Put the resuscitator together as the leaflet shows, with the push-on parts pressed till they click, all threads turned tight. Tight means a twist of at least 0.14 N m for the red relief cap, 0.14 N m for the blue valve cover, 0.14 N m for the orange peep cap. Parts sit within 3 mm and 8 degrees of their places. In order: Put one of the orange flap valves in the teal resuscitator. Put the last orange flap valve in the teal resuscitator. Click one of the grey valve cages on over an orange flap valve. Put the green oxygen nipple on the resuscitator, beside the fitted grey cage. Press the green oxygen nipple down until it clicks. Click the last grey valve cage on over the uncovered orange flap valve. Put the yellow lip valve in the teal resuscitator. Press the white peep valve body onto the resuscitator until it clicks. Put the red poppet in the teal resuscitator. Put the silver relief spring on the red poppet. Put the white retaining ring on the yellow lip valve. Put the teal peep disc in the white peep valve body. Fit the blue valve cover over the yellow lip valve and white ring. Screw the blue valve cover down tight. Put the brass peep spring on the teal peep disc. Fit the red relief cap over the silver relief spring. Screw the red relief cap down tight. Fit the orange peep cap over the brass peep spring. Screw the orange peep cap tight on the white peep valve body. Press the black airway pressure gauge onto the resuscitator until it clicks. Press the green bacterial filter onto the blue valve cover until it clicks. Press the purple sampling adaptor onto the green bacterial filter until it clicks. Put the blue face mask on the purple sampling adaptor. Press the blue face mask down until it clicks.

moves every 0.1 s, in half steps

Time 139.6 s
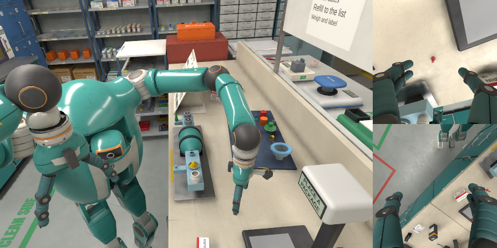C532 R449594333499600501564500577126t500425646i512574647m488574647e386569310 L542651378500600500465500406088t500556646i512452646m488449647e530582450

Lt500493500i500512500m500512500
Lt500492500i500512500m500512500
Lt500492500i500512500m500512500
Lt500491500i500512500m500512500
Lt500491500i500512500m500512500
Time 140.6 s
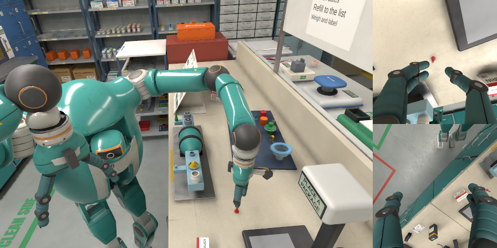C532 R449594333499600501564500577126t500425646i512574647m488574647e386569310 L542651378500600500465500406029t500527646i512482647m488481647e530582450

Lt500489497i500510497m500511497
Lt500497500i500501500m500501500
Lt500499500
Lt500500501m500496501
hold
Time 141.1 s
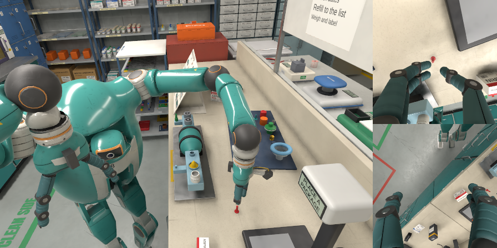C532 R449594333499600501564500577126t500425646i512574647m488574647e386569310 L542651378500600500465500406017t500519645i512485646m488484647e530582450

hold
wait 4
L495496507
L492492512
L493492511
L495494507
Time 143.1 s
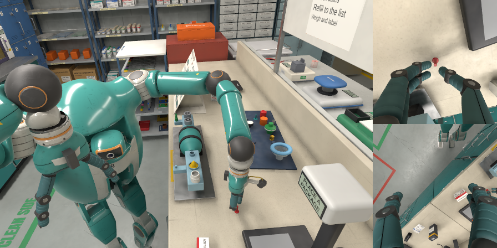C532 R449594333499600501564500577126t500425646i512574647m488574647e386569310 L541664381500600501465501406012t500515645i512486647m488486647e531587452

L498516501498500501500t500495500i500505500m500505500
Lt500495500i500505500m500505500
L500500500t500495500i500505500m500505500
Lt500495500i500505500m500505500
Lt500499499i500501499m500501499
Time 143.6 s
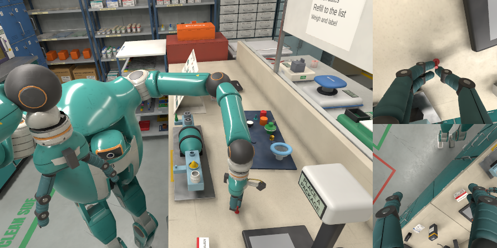C532 R449594333499600501564500577126t500425646i512574647m488574647e386569310 L540666381500600500465500406000t500508646i512492647m488493647e531589452

Lt500498499i500502499m500501499
Lt500497499i500504499m500503499
hold
Lt500497499i500503499
Lt500497499m500503499
Lt500496499i500503499
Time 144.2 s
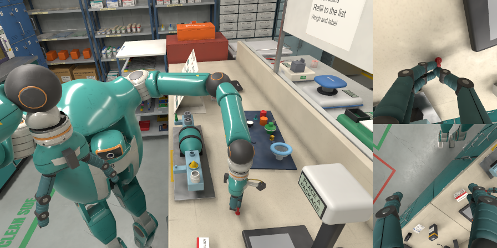C532 R449594333499600501564500577126t500425646i512574647m488574647e386569310 L540666381500600500465500406000t500506645i512496646m488495646e531589452

Lt500496498i500503499m500503499
Lt500498500i500501500m500501500
Lt500498499i500502499
hold
Lt500498499m500502499
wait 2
L500498500t500502500i500498500m500499500
Lt500508500i500492500m500492500
Lt500512500i500488500m500488500
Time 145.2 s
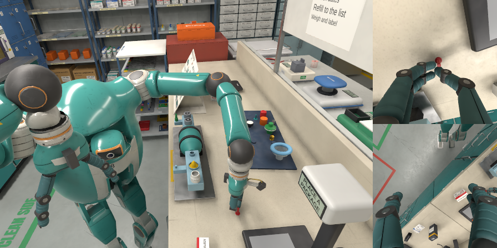C532 R449594333499600501564500577126t500425646i512574647m488574647e386569310 L540666381500600500465500406001t500510645i512492646m488492646e531588452

hold
hold
hold
L500486500
L500468500
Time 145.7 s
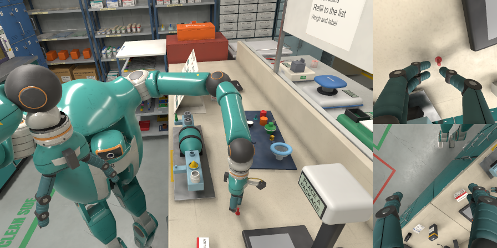C532 R449594333499600501564500577126t500425646i512574647m488574647e386569310 L540664381500600500465500406017t500517645i512484646m488483646e531588452

L502448499
L500440500
L500446500
L500462500e496474501
L502478499
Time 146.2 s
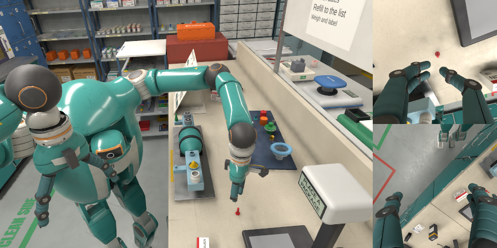C532 R449594333499600501564500577126t500425646i512574647m488574647e386569310 L540651381500600500465500406017t500518645i512484646m488483646e531581453

L502486499
L500494500
L500496500
hold
hold
hold
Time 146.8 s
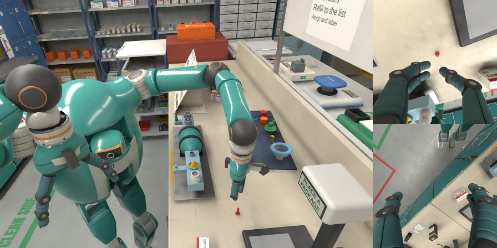C532 R449594333499600501564500577126t500425646i512574647m488574647e386569310 L540650381500600500465500406017t500518645i512484646m488483646e530580453

L503510495
L505520488
L505534488
L502544493
L502550499
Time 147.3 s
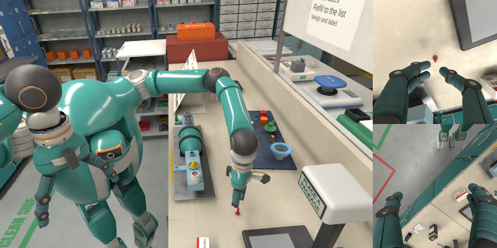C532 R449594333499600501564500577126t500425646i512574647m488574647e386569310 L541658379500600500465500406017t500518645i512484646m488483646e530584451

L500550500t500497500i500503500m500503500
L500542500t500496500i500504500m500504500
L500532500
L500516500t500496500i500504500m500504500
Lt500496500i500504500m500504500
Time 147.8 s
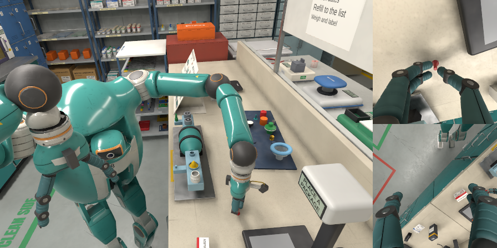C532 R449594333499600501564500577126t500425646i512574647m488574647e386569310 L542666379500600500465500406008t500513645i512488646m488488646e530589450

L500500500i500504500m500504500
L500500500t500496500i500504500m500504500
Lt500496500i500504500m500504500
Lt500501500i500499500m500504500
Lt500499500i500501500m500499500
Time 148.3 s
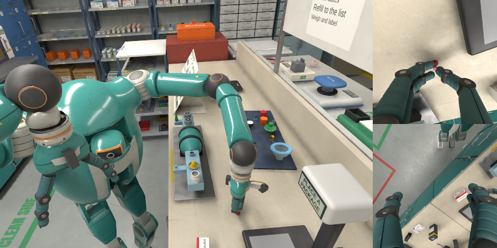C532 R449594333499600501564500577126t500425646i512574647m488574647e386569310 L542666379500600500465500406001t500510645i512491647m488493646e530589450

Lt500497498i500504498m500501499
L500498500t500494498i500505498m500502499
L500486500
L500468500
L500438500t500497499
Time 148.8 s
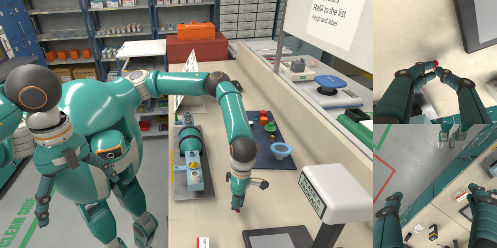C532 R449594333499600501564500577126t500425646i512574647m488574647e386569310 L541661379500600500465500406000t500508645i512491646m488495645e530587450

L496416501i500506498
L478408511
L454416522
L431428533
L416446540e496452537
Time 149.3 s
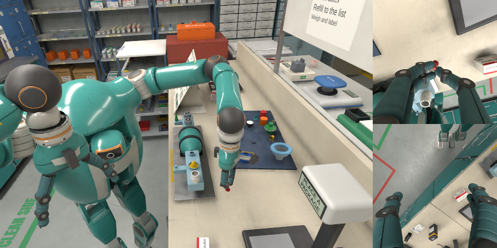C532 R449594333499600501564500577126t500425646i512574647m488574647e386569310 L530640384500600500465500406000t500508645i512491647m488495645e530575457

L408460542
L405466544
L405474544
L403478546
L403486546e490472510
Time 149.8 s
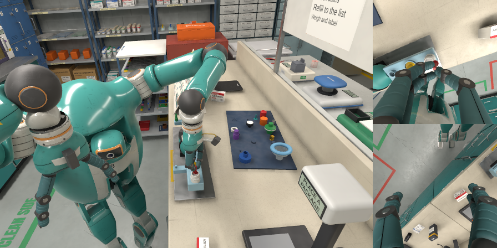C532 R449594333499600501564500577126t500425646i512574647m488574647e386569310 L504632395500600499465499406000t500508645i512491647m488495645e529566465

L402490544
L406498543
L415506538
L440514528
L466516515
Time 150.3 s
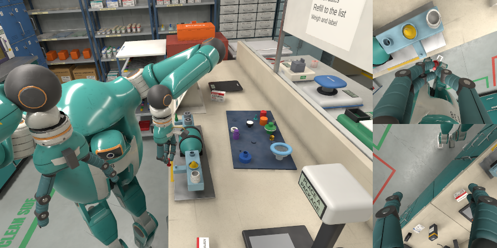C532 R448594333499600501564500577126t500425646i512574647m488574647e386569310 L483633405500600500465500406000t500508645i512491647m488495645e527561464

L485512507
hold
hold
hold
B501502502
B502508509
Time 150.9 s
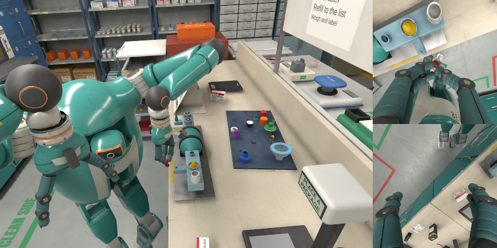C532 R449594334499600501564500577126t500425646i512574647m488574647e386569310 L482634406500600500466500406000t500508645i512491647m488495645e527561463

B505516519
L505500503500500500500 B507524528
L505500503 B508529534
B508531536
B508530535
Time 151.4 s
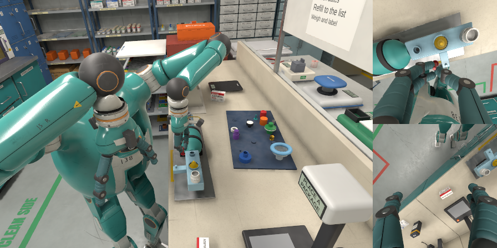C532 R473594347499600501555500584126t500425646i512574647m488574647e410569316 L497634422500600500476500403000t500508645i512491647m488495645e534561482

B508526531
B506520524
B503512514
hold
hold
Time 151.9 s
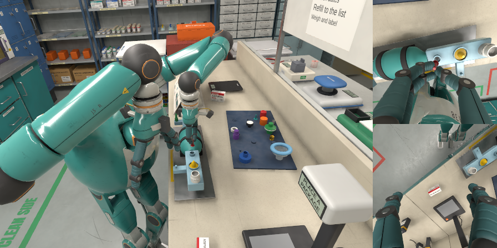C532 R484594356499600500550500587126t500425646i512574647m488574647e427569322 L504634432500600500482500402000t500508645i512491647m488495645e538561497

hold
hold
hold
hold
hold
